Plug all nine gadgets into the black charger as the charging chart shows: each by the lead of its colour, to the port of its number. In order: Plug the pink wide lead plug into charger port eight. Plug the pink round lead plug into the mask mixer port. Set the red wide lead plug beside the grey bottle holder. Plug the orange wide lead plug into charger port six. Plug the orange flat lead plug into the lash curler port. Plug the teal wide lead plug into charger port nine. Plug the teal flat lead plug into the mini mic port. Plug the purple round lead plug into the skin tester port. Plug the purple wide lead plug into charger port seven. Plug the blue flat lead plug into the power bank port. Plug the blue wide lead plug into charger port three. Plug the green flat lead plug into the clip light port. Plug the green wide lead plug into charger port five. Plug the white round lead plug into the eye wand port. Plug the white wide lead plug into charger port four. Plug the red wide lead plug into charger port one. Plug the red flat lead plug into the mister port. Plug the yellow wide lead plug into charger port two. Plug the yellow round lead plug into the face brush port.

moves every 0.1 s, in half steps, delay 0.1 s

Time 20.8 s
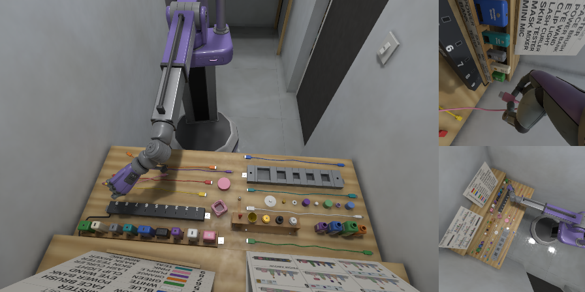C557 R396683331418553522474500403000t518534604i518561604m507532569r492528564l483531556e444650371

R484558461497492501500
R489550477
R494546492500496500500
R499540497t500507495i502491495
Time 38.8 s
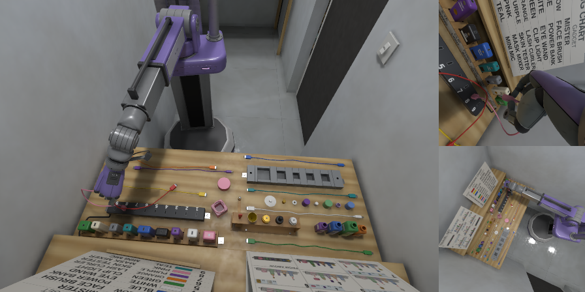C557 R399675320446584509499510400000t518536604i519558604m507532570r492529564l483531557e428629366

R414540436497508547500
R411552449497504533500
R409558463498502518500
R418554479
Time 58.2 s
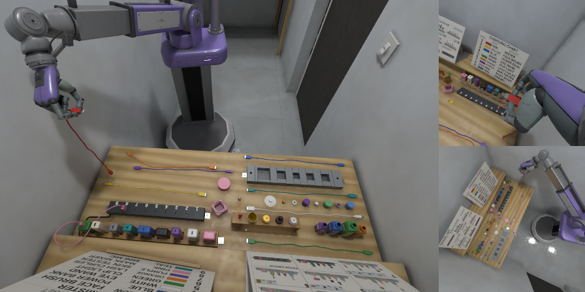C557 R396611357531595497490500400000t518534604i519561605m507533570r492529564l483531556e390574407

R547492547t500506496i502492496
R551498551t500507496
R551502551t500508495i502490495
R551518551t500509494i501490494
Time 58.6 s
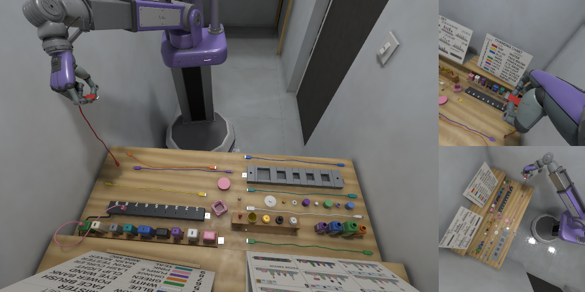C557 R405609366531595497490500400000t518534604i519561605m507533570r492529564l483531556e399573416

R549538548t501510494i501489493
R543560542
R537572535t501509495i502490495
R527564528t501508495i502492496
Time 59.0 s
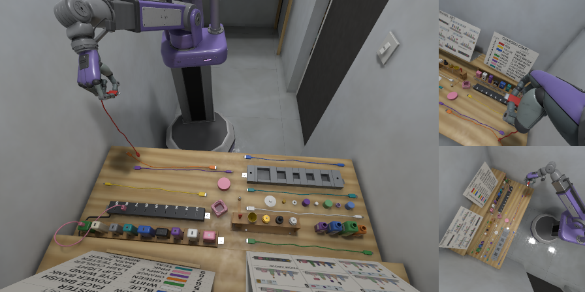C557 R416617376531595496490500400000t517534604i519560604m507533570r492529564l483531556e409581427

R518548521t501509494i502491495
R509526511t501511493i502489494
Rt501507496i501492496
Rt501504497i500495498
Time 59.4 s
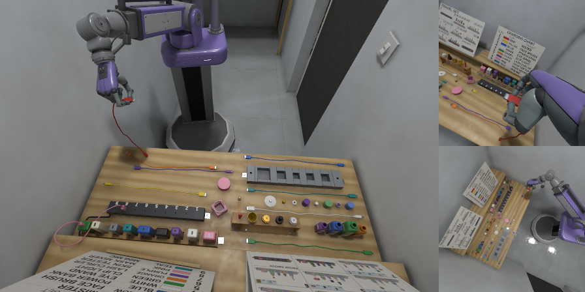C557 R420628381531595497490500400000t517534604i519561605m507533570r492529564l483531556e413590432

hold
hold
Ri501494497
hold
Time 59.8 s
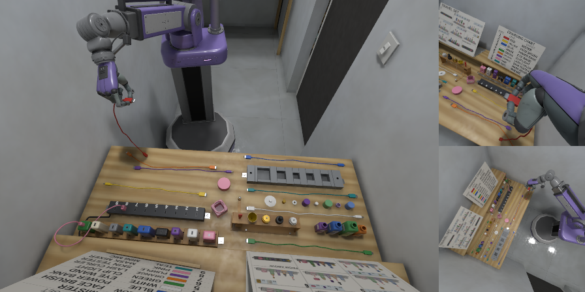C557 R420628381531595497490500400000t518534604i518561605m507533570r492529564l483531556e413590432

R504500501
R516508501
R534514499501498498500
R554514489
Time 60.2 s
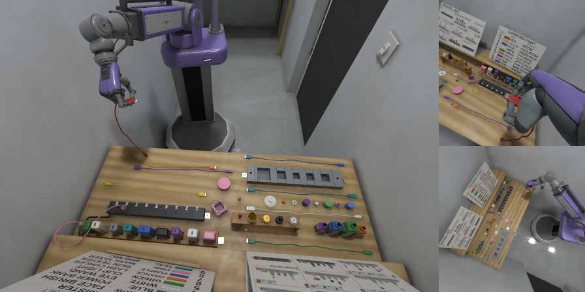C557 R423629381531595497491500400000t518534604i518561605m507533570r492529564l483531556e414591432

R568514478
R584518475
R594524477t500506496i501493496
R603532475t500507496i502492496
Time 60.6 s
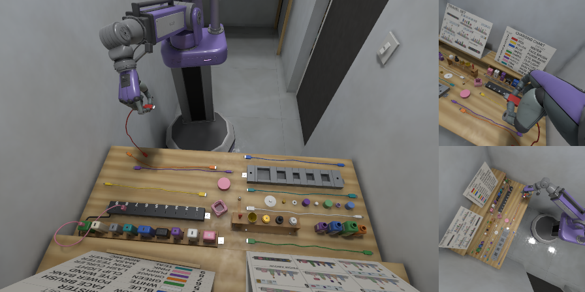C557 R436632377532595498491501400000t518534604i518561605m507533570r492529564l483531556e426594429

R609540475t500508495i502491495
R606548478t501509495i502490495
R603558482t501510494i502489494
R600568485
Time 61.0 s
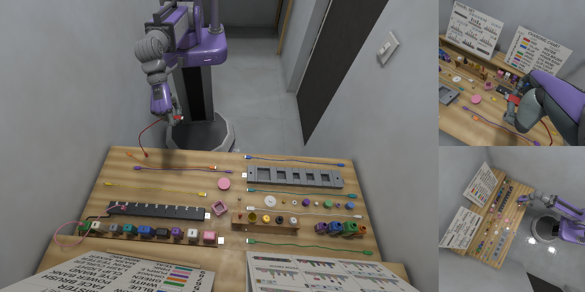C557 R462643371532595498491501400000t517534604i519561605m507533570r492529564l483531556e444601425

R594572489
R590578494
R585584497
R580588501498502499500
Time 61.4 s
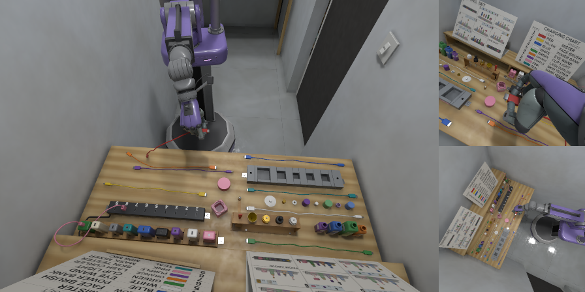C557 R483660369532595498491501400000t517534604i520561605m507533570r492529564l483531556e461614423

R578592507
R573594509
R570598511
R566600509
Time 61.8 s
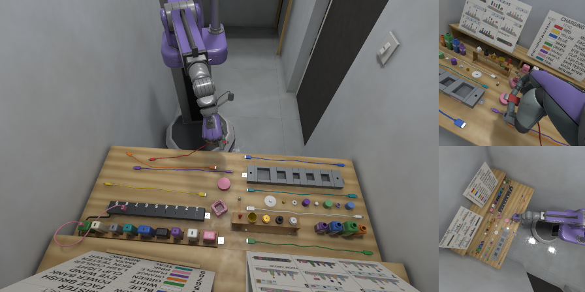C557 R500680370532595497491500400000t517534604i520561605m507533570r492529564l483531556e475630424

R563600508
R555600506
R545598504
R528588503
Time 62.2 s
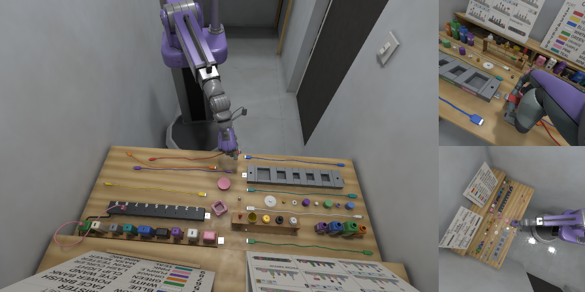C557 R513702372532595497491500400000t517534604i520561605m507533570r492529564l483531556e486648424

R514576503t503510494
R504564501
R499552502
R497538501
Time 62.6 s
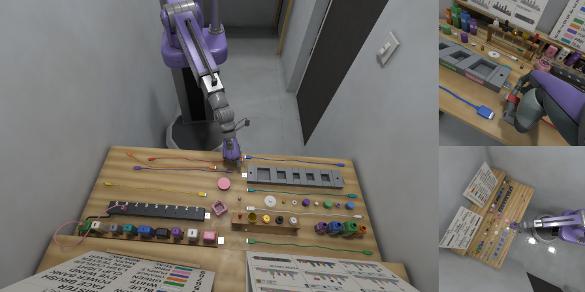C557 R516719372532595497491500400000t518534604i520561605m507533570r492529564l483531556e490662424

R497524501t501507496i500492496
R497514501t500505497i499495497
R497510501t500503498i499496498
Rt500501499i501499499l500500501
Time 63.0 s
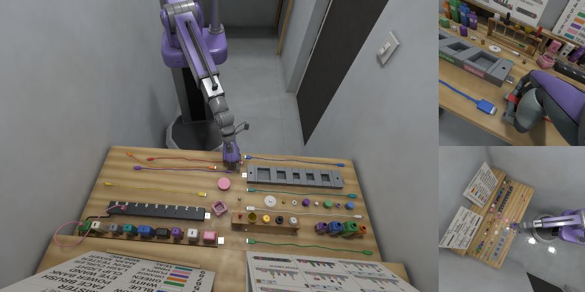C557 R516724372532595497491500400000t519534604i519561605m507533570r492529564l483531556e490668423

Rt500499500i501500500r500500499l501500500
Rr501500500l501500500
Rt500499500i501500500r499500500l501500500
Rt500498500i501501500r499500500
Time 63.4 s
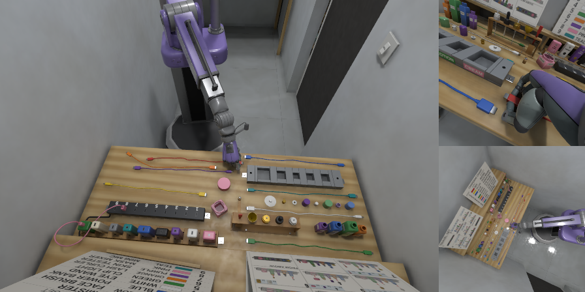C557 R516724372532595497491500400000t519533604i519562605m507533570r493529564l483531556e490668423

Rt500496502i500504501r499500500
Rt499492500i499508501m500501506r500500503l499500504
Rt498492500i498508501m500502509r500499506l500500505
Rt498493500i498507501m500502509r500501509l500501510
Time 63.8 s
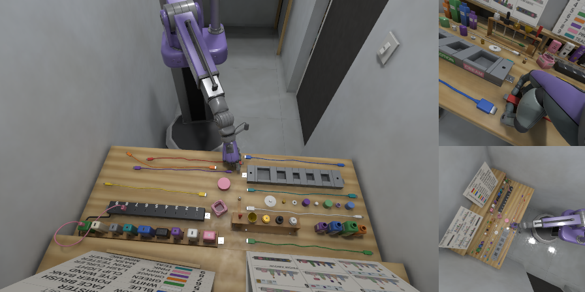C557 R516724372532595497491500400006t519528604i519567605m507533573r492529566l482531558e490668423

R498498499m500502508l500500505
R498486499t499500500i498502500m500502509r499503508l500502509
R497470501t500503499i499497499m500501506r499502504l500501506
R497452501t501507498i501491497m500500501r500501500l500501502
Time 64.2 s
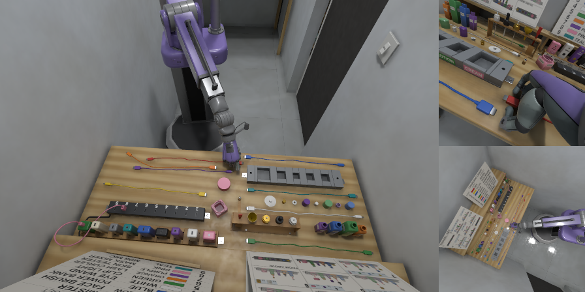C557 R516722372532595497491500400014t517524604i517571605m507536584r492530576l482532567e490667423

R499448502t501510497i502488496m500498496r500499496l501499496
R499466502t500499500i500500501m500501502r500500501l500500502
Rt500497501i499505502m499501503l500501502
R498498499l500501502
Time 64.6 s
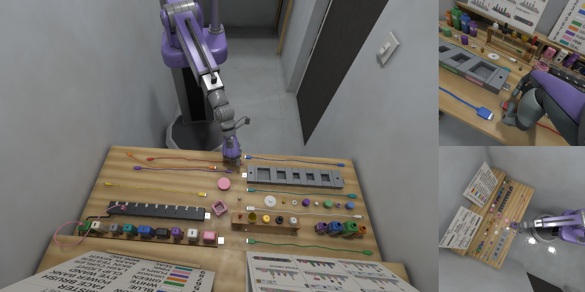C557 R516714372532595497490500400001t518531602i519562603m507535583r492530575l483531566e490660424

Rl500501502
hold
hold
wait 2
R473492497i500501500r500500499
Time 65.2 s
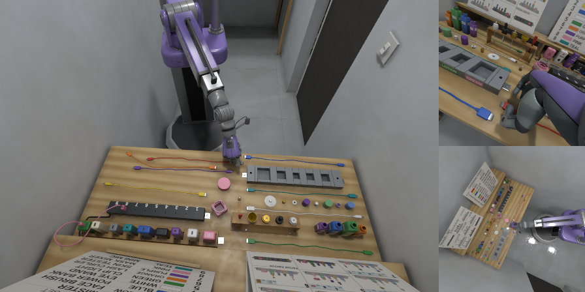C557 R516714372532595497491500400010t518527604i518568605m506536587r491531579l482532570e490660424

R444486496501500498500
R411486494501500492500
R391492491499500489500
R384504489497500489500
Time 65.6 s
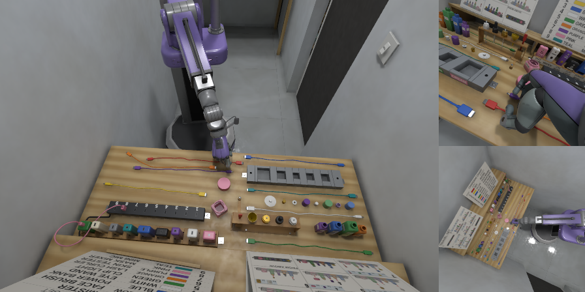C557 R503712371535593497491501400010t518527604i518569605m506536587r491531579l482532570e480658423

R394516490499500491500
R422526493499500496500
R456532498
R483520501
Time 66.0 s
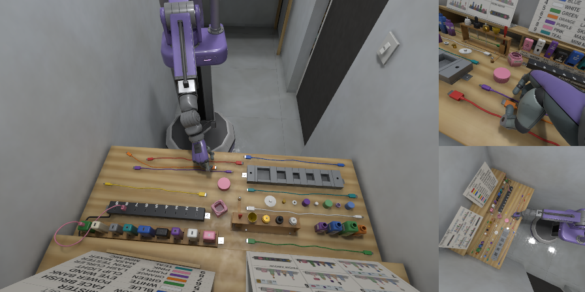C557 R484716368541591497491500400010t518527604i518569605m506536587r491531579l482532570e461662422

R494506500
hold
hold
R501508496500502500500t500501500i500499500
R503518491
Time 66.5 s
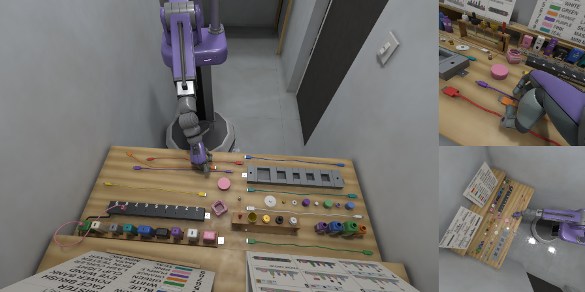C557 R482718368540591496491500400010t518527604i518569605m506536587r491531579l482532570e459664421

R501522492500502500500t500504499i500496499m501499498r500499497l500500499
R499520497t500502500i500498500m501500500r500500499l500500501
R499512504t500502500i500498500l500500501
R499504508t500499501m500501501
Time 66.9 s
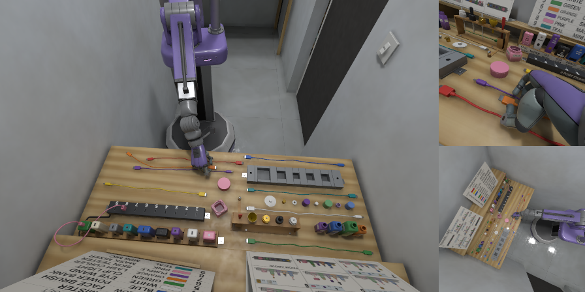C557 R483723367540591496489500401006t518529603i518566605m507535586r491531577l482532569e460668420

R499500510t500499500i500499500
R499500508t500500501i500500501
R500504506i500500501
R499506502i500500501
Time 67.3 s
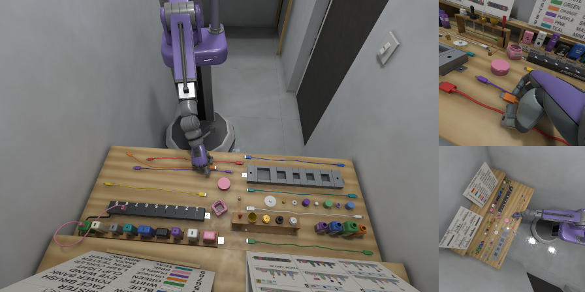C557 R483723368540591496489500401007t518529604i518566605m507536586r491532578l482532570e460669421

Ri500499500
R501506503t500502499i499500500
R501506503t500505499
hold
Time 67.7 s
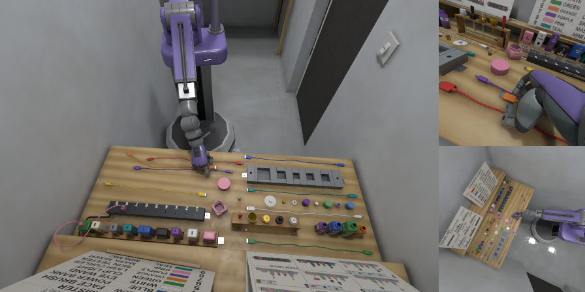C557 R483724368540591495489500401007t518529605i518566605m507536587r491532578l482532570e460669421

Ri500501501
Rt500502500
hold
Rt500501500
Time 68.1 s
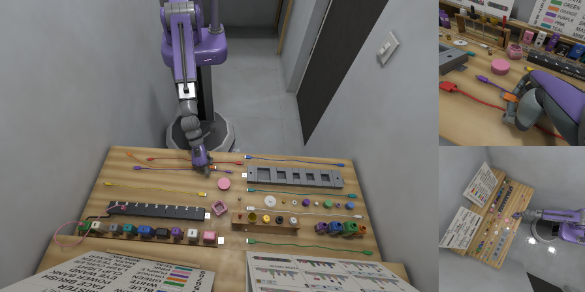C557 R483724368540591495489500401002t518534604i518567604m507536587r491532578l482532570e460669421

Rt499502500
hold
hold
hold
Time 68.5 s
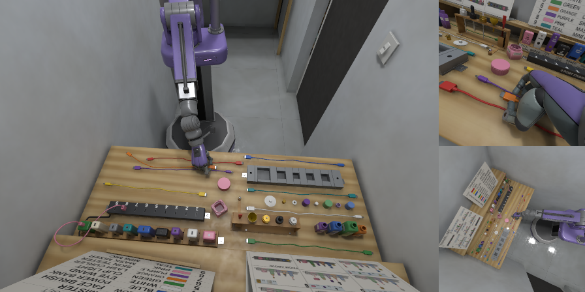C557 R483724368540591495489500401001t518535604i518567604m507536587r491532578l482532570e460669421

Rt500501500
hold
Rt500501500
hold
Rt500502500
hold
Rt500499500
Rt500499499i500498500m500500499
Rt500501497i500496499m500498496r500499496l501499497
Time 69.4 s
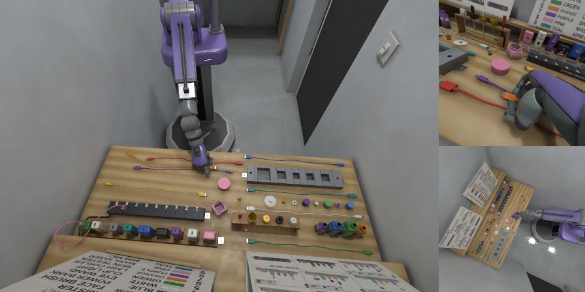C557 R483724368540591495489500401000t518536604i518567604m507536587r491532578l482532570e460669421

Rt501504497i501494498l502499496
Rm500498496r500499496
Rm500498496r500499496l502500496
Rm500498496r500499496l501499496
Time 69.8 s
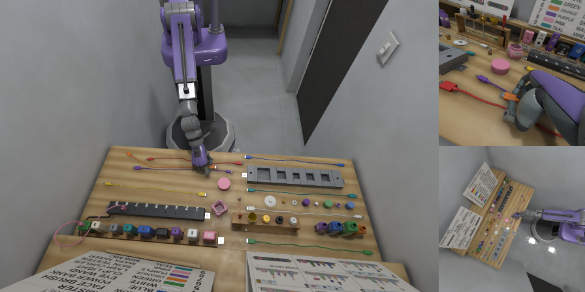C557 R483724368540591496489500401000t518536603i519565603m507534582r492531575l483531566e460669421

Rm500499496r500499496l501499496
R499500502t500505498i500494499m500499496r500499496l501499496
R499494502t501508497i501492498m500499496r500499496
R499484502t501508496i501491497m500499496r500499496l500500497
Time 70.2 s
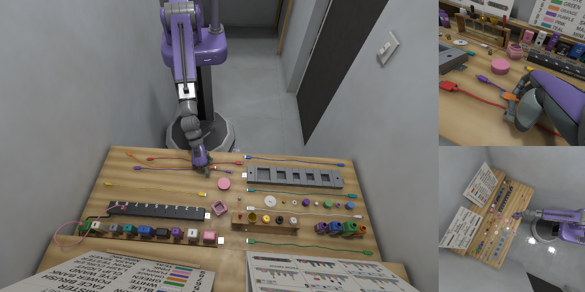C557 R483724368540591496489500401000t518537603i518565603m507533577r492529570l484530561e460669421

R500472500t501509495m500499496r500499496
R498468499t501510495m500500496r500500496
R498480499i501491497r500500496l500501499
R499492502m500500497
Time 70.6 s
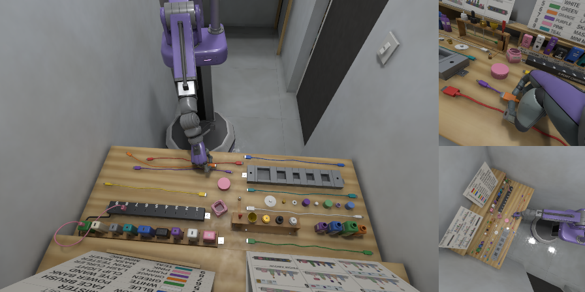C557 R483719368540591496489500401000t517537604i518564603m507532572r492528567l483530558e460665422

R499498502
Ri502491496m500500498r500500497l501500500
R498498499
R500488500
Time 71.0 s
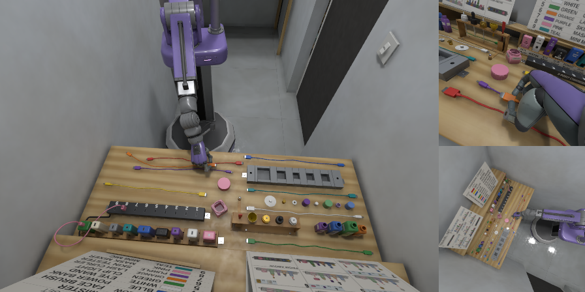C557 R483718368540591496489500401000t517537604i518563604m507532570r492528565l483531557e460665422

R499476502
R499466502
R497456501
R496448501
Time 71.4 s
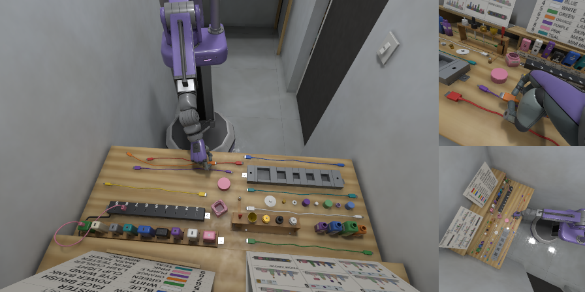C557 R483713368540591496489500401000t517537604i519563604m507532570r492528564l483531556e460661422

R492442499501500504500
R480436496504502514500
R468430489507506523500
R448424485511508537500
